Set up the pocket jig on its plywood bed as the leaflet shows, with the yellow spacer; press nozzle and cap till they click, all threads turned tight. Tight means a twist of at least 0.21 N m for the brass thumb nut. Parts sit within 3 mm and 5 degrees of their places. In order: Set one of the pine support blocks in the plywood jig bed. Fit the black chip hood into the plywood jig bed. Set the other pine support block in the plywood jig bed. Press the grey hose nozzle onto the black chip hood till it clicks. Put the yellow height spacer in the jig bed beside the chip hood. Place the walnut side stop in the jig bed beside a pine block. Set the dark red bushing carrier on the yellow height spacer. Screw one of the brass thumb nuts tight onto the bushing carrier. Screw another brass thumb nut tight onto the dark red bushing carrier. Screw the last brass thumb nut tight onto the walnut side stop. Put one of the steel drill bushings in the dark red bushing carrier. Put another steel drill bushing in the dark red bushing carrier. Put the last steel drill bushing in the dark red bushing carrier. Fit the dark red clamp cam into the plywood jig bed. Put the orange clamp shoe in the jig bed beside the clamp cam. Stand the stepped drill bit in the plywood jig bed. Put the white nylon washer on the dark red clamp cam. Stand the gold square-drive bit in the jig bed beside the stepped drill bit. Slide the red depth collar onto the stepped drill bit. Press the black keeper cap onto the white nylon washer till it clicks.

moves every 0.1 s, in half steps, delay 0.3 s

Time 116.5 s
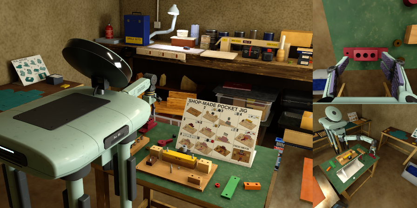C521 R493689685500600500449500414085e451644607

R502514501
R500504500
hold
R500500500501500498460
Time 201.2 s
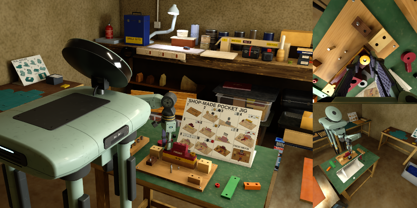C521 R519684587500600500471500596029e432642602

R500498500500392500500
R502500501498388499500
R502500501499392497500e492476488
R502500501500392500500e496486494
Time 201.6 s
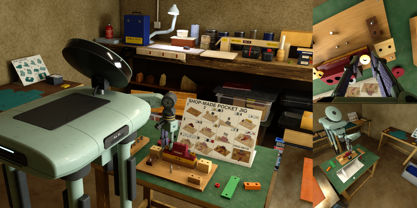C521 R519684587500600500421500561033e430632599

R500500500500390500500e501496498
R500500500498388499500e501496498
R500500500498392499500e501506503
R500500500500390500500e501496498
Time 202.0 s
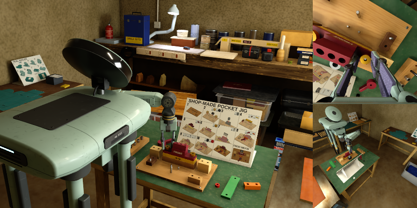C521 R519684587501600500401501484033e429628597

R500500500500392500500e500500500
R500500500498390499500e500502500
R500500500498400499485e498510504
R500500500499438502500
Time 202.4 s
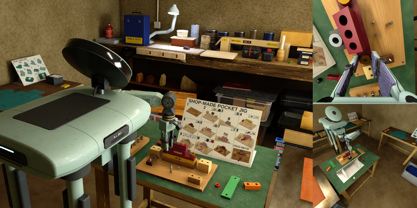C521 R519684587501600500453501412033e429628597

R500500500500488500500
R500500500500544500500
R500500500500586500500
R502500501500606500500
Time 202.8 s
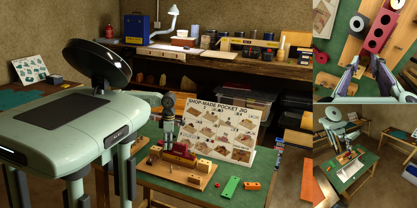C521 R519684587501600500497500400027e429629597

R502500501501612498500
R502500501501608498490e506520507
R502500501503608499500e503508503
R500500500503610499500e499494497
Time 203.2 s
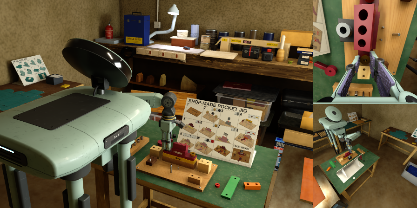C521 R519684587500600499432500426025e431638601

R500500500501610498500e500502500
R500500500501608498500e497494497
R502500501501610498500e496502500
R501498503501606498500e496498498
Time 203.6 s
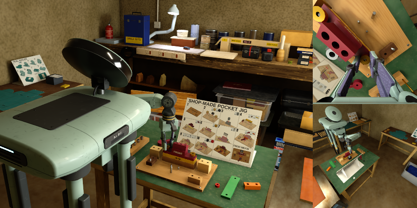C521 R519684587500600499400500498025e431639601

R501498503501608498500e497506501
R501498503501608498500e497504501
R501498503501600498510e496502500
R501498503501564498508
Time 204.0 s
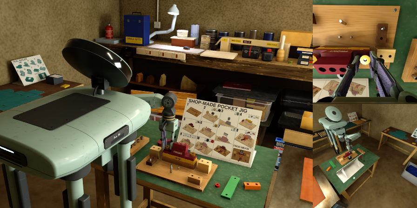C521 R519684587500600500423500564025e431639601

R501498503501514498500
R500500500499456497500
R500500500498412499500e489460484
R500500500500394500500
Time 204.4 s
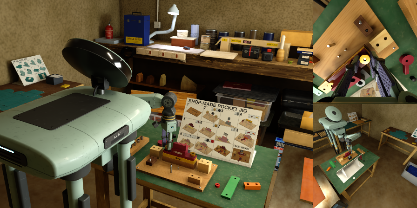C521 R519684587500600500468500595033e431639601

R500500500500392500500
R500500500498392499500e495472487
R503500499498390499500e499484493
R500500500500392500500e501506503
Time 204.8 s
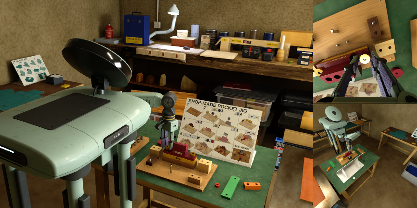C521 R519684587501600500419500559033e429630597

R500500500500390500500
R500500500498388499500e500502500
R500500500498390499500e499504502
R500502500498390499500e500510504
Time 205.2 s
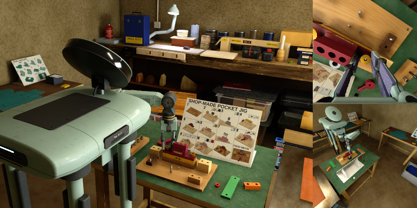C521 R519684587501600500404501471033e429628596

R500500500499392502500e498496499
R500500500499392502500e503496499
R500500500500398500485e500500500
R500500500500438500500
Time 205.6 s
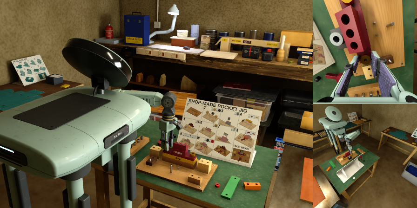C521 R519684587501600500456500410033e429628597

R500500500500486500500
R500500500500544500500
R499500502501588498500
R501500503501604498500
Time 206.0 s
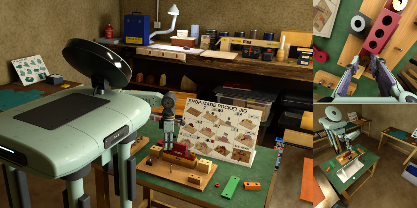C521 R519684587500600500502500400026e429628597

R501500503500608500500
R501500503502612501490e505520509
R501500503503614499500
R502500501501612498500e504506502
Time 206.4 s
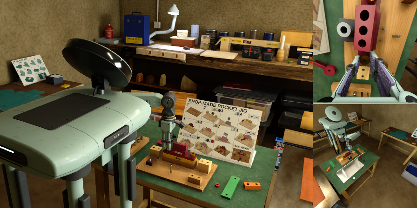C521 R519684587501600499436500423026e430637600

R500500500500612500500e500500500
R501500503503612499500e499494497
R502500505503614499500e502500501
R503500503503616499490e500498500
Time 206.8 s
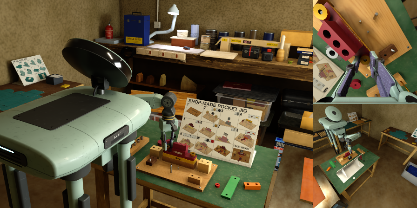C521 R519684586501600499400500492026e431639601

R500500500503614499490e500502500
R501500503501614498490
R505500504501604498500
R502500501502570501500
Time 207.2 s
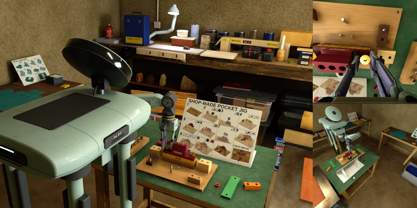C521 R518684586500600500427500568026e431638601

R501500503501528498500
hold
hold
hold
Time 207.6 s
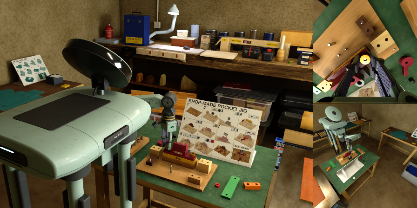C521 R519684587500600500467500594025e432644603

hold
R501500503501500498510
R501500503501500498507
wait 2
R500484500e497470492
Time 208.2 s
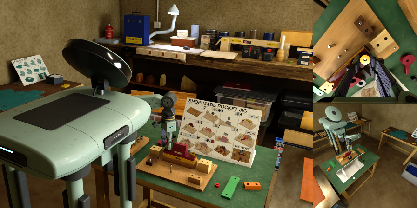C521 R519684587501600500468501595027e432644603

R500460500e495436482
R491444505500496500500e489440480
R480444515500490500500
R463464530500480500507
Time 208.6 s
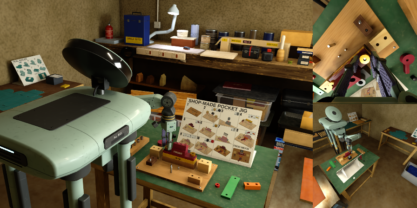C521 R519682587501600500468501595032e431638601

R446494544499470502500
R435514552499464502500
R431518557500460500500
R432518555500462500500
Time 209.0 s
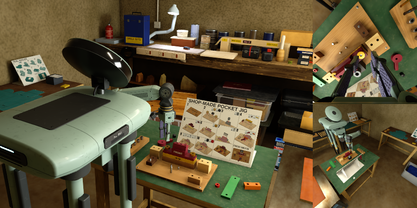C521 R511672593501600500455500589036e424634597

R431518557500462500500e441512465
R436518557499462502500e450500465
R438518560499462502500e458472457
R442518566502462501500e466474463
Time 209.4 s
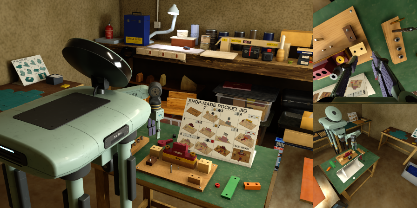C521 R496676605501600500431501572039e410638590

R448518569502462501500e477496479
R452520573502462501500e489504491
R460518576502462501500
R465516579502462501500
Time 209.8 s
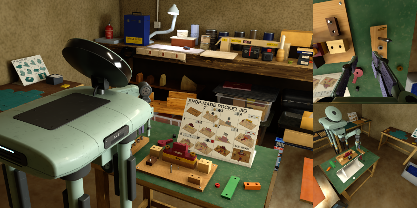C521 R485680617501600499415501553039e402635583

R468518582499462502500
R470520583499462502500
R473518580502464501500
R473520580502462501500
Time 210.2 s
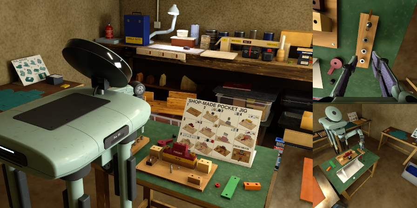C521 R476684634501600499404501526039e403636584

R473526582502462501500
R478532565502468501500
R487538538502478501500
R497532516502488501500
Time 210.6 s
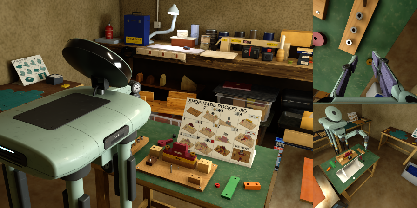C521 R469689654500600498400500495039e408638589

hold
R502502501
hold
R500500500
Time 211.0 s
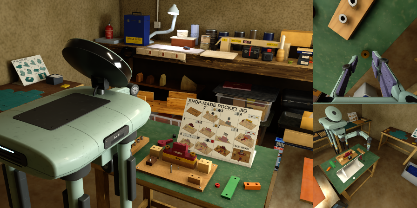C521 R467695659500600499401500484039e410641591

R499510497503500499500
R498530495503498499500
R496540494
R499536497
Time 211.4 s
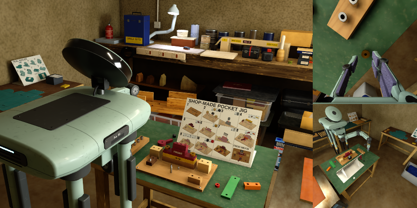C521 R467696659500600500401500484039e409642590

R501524498
hold
R500502500
R500500500500500500461
